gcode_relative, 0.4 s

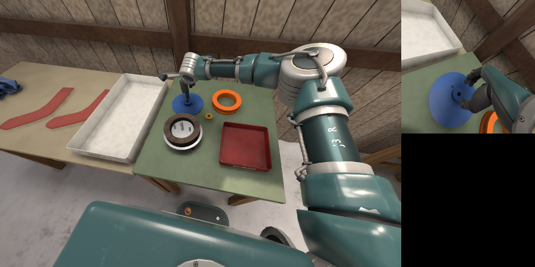R 613 190 915, -2 0 -100, 89 45 -2, 40, tips 15 19 124, 25 74 125, 6 75 126, -10 41 58, -22 42 51. Base. Camera 122 13 1382, 51 11 -85, 20 -98 0

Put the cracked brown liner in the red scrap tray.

G91 G1 X-59.3 Y-4.2 Z51.3 A-1.2 B2.6 C-0.1 S40.1
M100 (thumb) 0.0 0.9 0.0
M100 (index) -0.5 1.0 0.0
M100 (ring) 0.1 0.1 2.8
M100 (little) 0.8 -1.9 5.1
